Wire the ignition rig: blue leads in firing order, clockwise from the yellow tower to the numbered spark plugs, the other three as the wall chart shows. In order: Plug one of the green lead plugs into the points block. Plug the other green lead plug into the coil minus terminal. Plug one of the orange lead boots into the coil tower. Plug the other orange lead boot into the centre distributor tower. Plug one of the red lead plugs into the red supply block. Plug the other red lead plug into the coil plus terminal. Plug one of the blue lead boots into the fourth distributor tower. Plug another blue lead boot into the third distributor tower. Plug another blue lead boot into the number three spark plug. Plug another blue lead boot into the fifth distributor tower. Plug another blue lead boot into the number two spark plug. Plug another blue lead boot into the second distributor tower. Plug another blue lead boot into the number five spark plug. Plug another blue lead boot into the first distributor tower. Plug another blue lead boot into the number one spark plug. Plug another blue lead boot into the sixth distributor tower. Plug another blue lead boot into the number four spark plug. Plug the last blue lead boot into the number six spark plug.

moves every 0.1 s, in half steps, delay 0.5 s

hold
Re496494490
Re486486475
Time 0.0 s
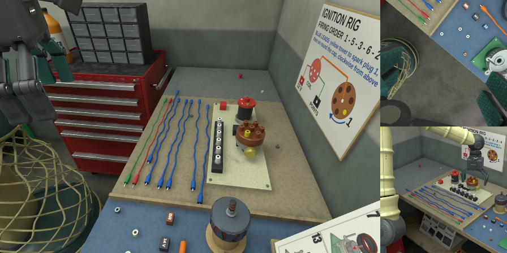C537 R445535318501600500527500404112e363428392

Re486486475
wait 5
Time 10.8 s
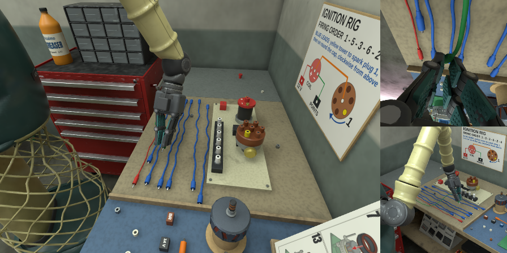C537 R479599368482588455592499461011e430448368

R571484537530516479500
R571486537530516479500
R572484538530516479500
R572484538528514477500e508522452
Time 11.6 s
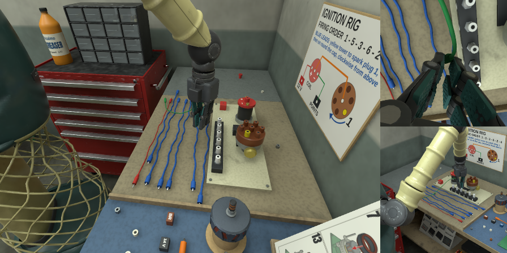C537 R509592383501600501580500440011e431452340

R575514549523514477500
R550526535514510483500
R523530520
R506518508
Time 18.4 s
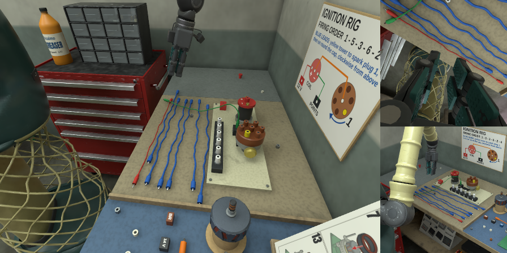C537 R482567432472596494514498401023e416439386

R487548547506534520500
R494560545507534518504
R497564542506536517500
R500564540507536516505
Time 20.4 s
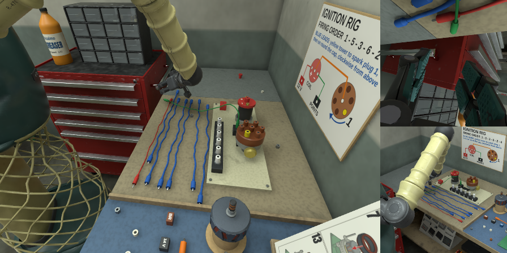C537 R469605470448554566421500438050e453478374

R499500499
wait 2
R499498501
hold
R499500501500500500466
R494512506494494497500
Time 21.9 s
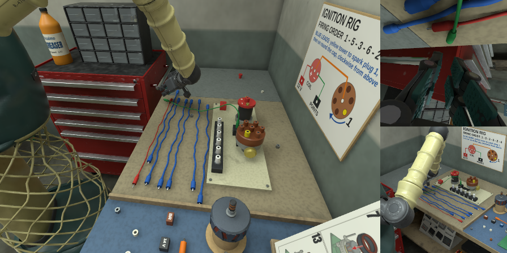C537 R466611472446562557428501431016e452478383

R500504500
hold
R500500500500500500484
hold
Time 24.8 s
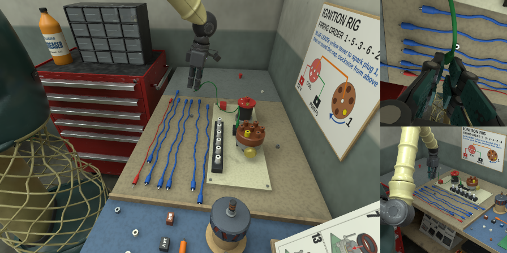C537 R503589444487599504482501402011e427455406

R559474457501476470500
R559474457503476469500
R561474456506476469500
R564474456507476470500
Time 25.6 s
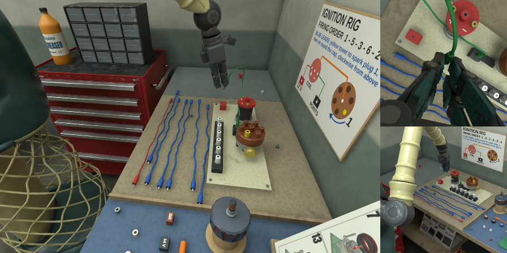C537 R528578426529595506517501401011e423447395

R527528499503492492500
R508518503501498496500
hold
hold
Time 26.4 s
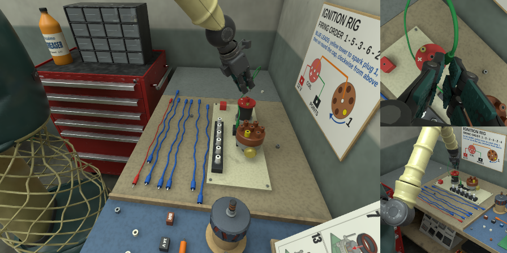C537 R549578418550584521538501408011e434452372

R499520501
R501540501501500499500
R501550501
R500546500
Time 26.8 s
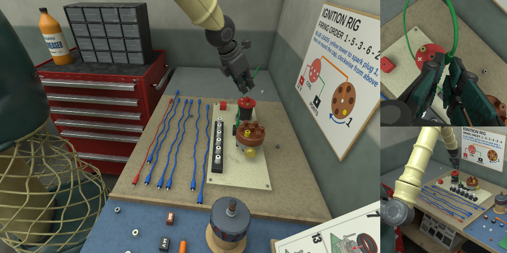C537 R549578418550584521538501407011e434452373

R497534500
R499522501
R499520501
R500522500
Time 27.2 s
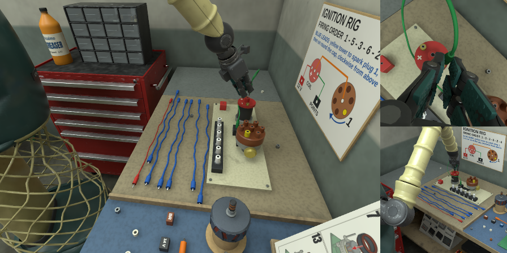C537 R549584418551583522538501407011e436454373

R500522500
R501526501
R501528501
R501532501
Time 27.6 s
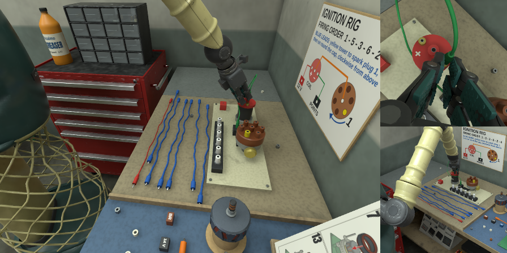C537 R549591418551583522538501407011e439458374

hold
R501524501
hold
hold
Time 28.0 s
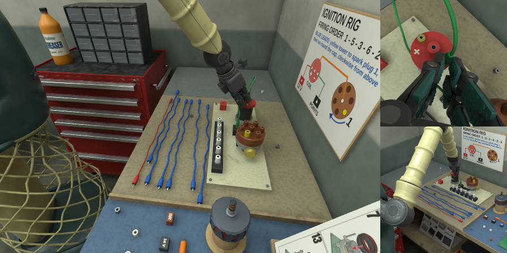C537 R549594418552582522538501407011e441460375

R500510503
R499498501
R499496501
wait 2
R499498501500500500510
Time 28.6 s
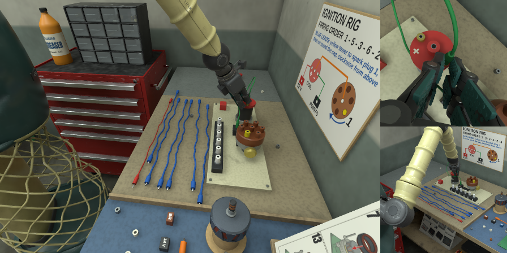C537 R549595418553582523538501407011e442461375

R499498501500500500506
R499498501
hold
R492492497
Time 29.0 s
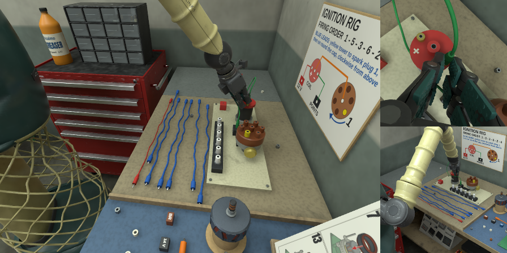C537 R549595418551583522538501407011e441461375

R477480492
R463464477503502503500
R450452459506508506500
R449452441509516511500
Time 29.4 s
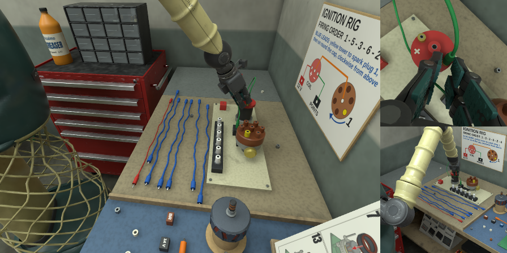C537 R549594419551583522538501407017e441460375

R452460429511524517500
R459470428514528520500
R463480432516528521500
R465484436514528523500
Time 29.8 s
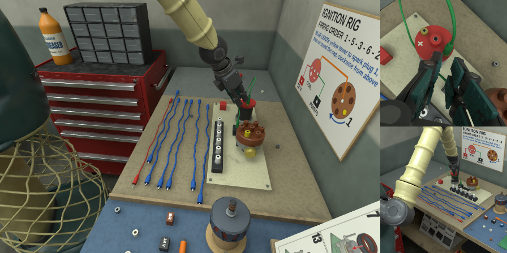C537 R543589415550584522536503407017e437456372

R466486438514528523500
R466486441517528523503
R466488441517528523500
R466488435514528523504
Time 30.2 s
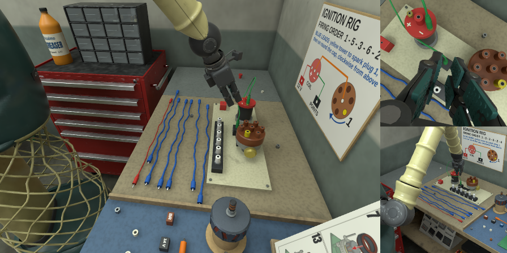C537 R533581400544587522519515403017e429447360

R465488434514528523500
R463486432514530523503
R463486429514530523500
R463488427514528523504
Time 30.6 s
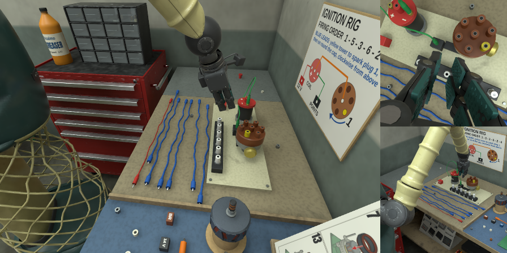C537 R526578387534591525495528404020e424443347

R462488425513528521500
R459486422513530521503
R457484421513530521500
R459486422514530523504
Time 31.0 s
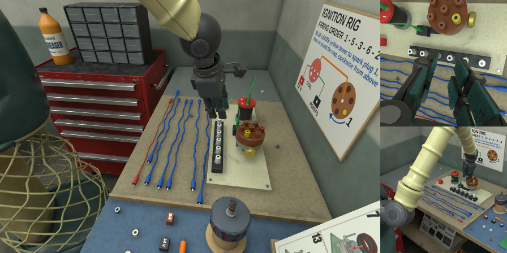C537 R518575373525592528470535411026e418441336

R462490425514530523500
R466496427516528521503
R469498429517528520500
R472504432517528520504
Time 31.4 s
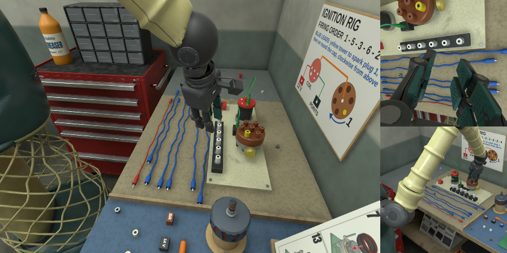C537 R510573356518592534446538425034e411440326

R476508436516528521500e491520452
R482516439517526520503e497526452
R484522439517526520500e506528460
R489528438518526521500e524526482
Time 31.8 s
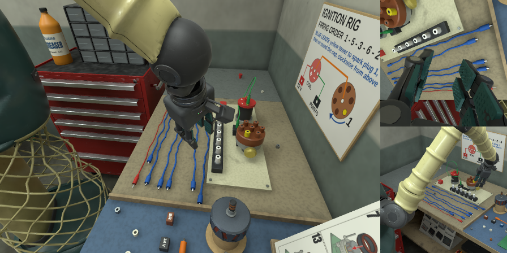C537 R502571340511590542426536443041e405439316

R491534438520526520500e537528494
R496542436520526520500e535538479
R497548435520528520500e528552455
R496556431520528520503e523560443
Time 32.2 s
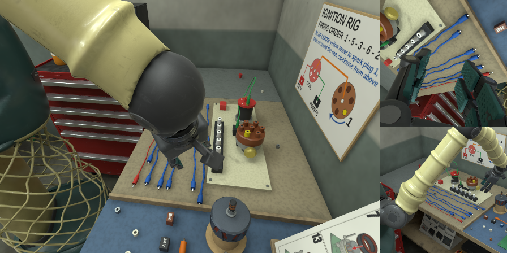C537 R497574326508585551412530464048e402444305

R494564429517526520500e521568442
R493570439516524518500e521570442
R491576452516522516500e520570446
R490568470511516511500
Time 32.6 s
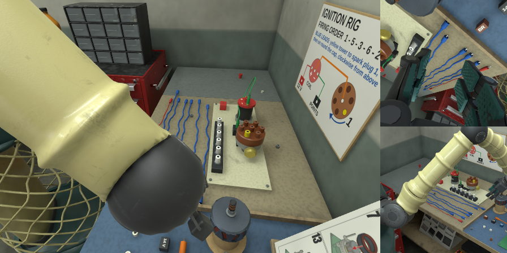C537 R496581312507578562403519486048e408450301

R493550490506510506500
R499526504
R497508508
hold
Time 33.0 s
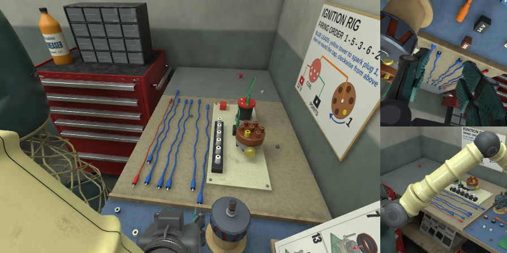C537 R495596297508570571400505507051e413465288

hold
hold
hold
hold
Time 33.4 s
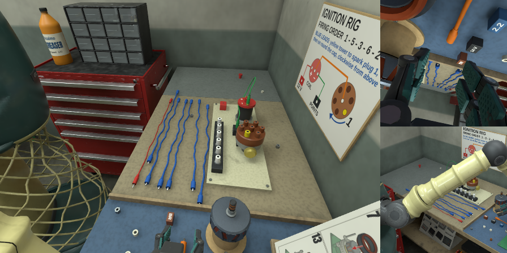C537 R494606294510567574401500513051e416473282

R497496508
R499496510
R499498507
R500502503
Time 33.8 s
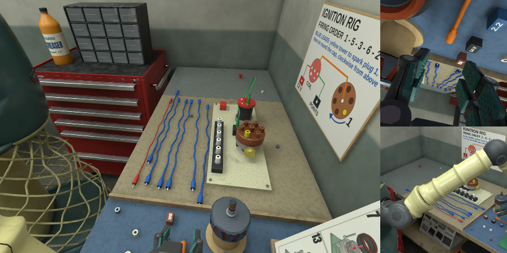C537 R494606294510567573401501513051e415471284

hold
hold
R501504496501500501470
hold
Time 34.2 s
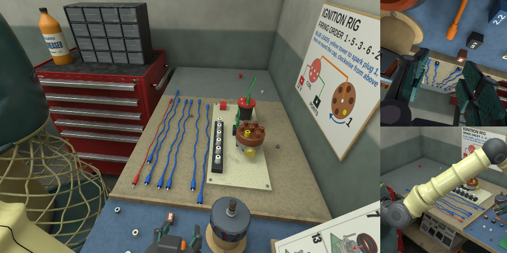C537 R493605296510568573401501513051e415470284

hold
hold
R500504497
R500512503
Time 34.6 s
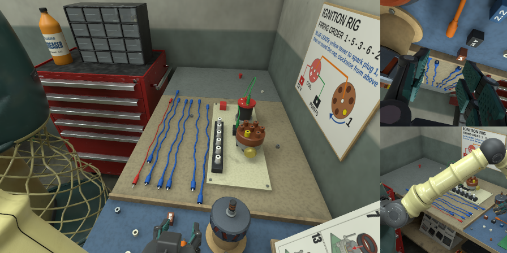C537 R493604297510567573401501513051e416472283

R500526511
R500538517
R503542517
R501538513
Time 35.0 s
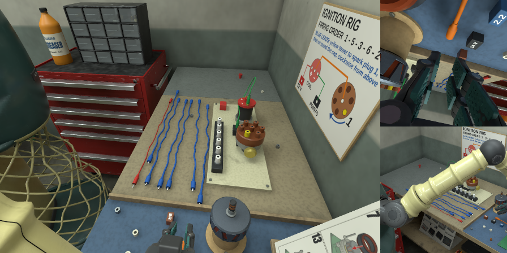C537 R494605296510567574401500513021e416474283

R499530507
R497524503
R497522503
R499514504501500499500
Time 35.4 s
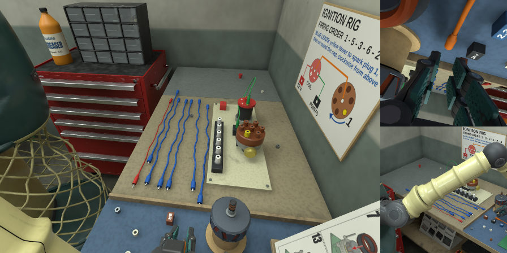C537 R494612297510567574401500513021e418477282

hold
R497504503500500500490
R500504503500500500490
R500504503500500500480
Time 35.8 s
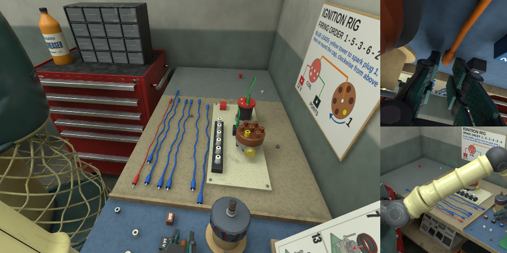C537 R494619298510567574401500513021e420482280

hold
hold
hold
Re499514490
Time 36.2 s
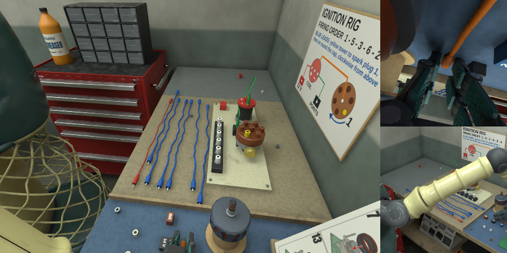C537 R494620298510567574401500513014e420483279

Re486518475
Re473522462
R499504501e469524458
Re467524459
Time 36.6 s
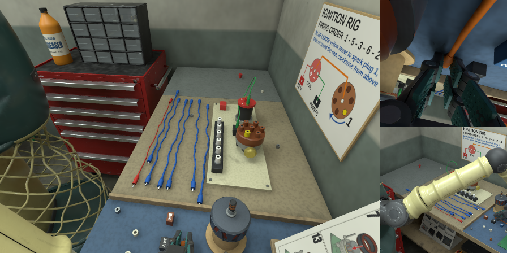C537 R494620298510567574401500513013e420484279

Re469526460
R499502501e469524463
R500486503e467508473
R500464503497500500500e475484492
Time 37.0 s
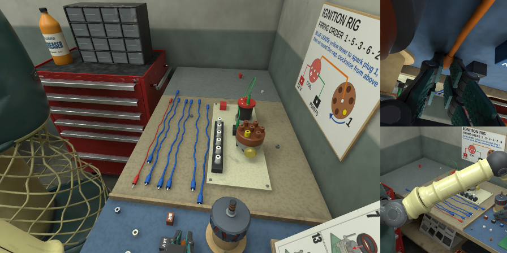C537 R494620298510567574401500513013e418486275

R501436513494500500500
R501416527490500501500
R504412555486500503500
R507420581483500503500
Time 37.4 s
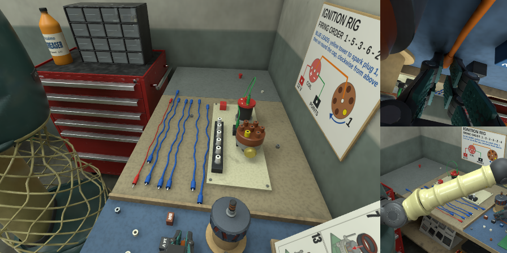C537 R494620298510567574401500513013e411490267

R509432599482500501500
R509444607482500501500
R511454610484500501500
R513462609487500501500e533482552
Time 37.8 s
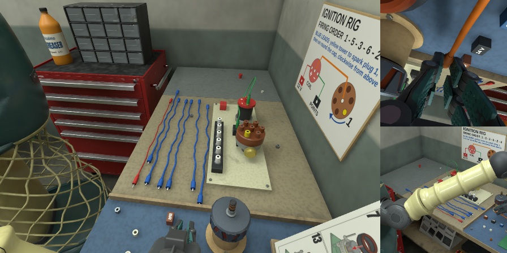C537 R496607300510570571401500514013e406480270

R514468605490500501500e533490547
R517472599490500501500e531492548
R519478592490500501500e531492554
R520480588493500501500e528488559
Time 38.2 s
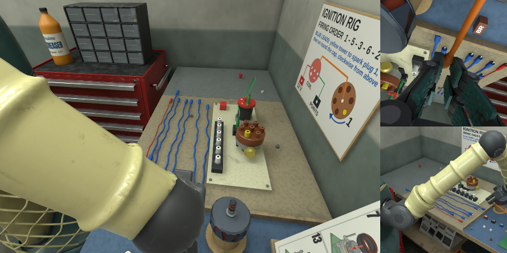C537 R498594319509579561401500514013e408459289

R520482582493500501500
R520486579492500503500
R516482592489500503500
R511474607486500500500
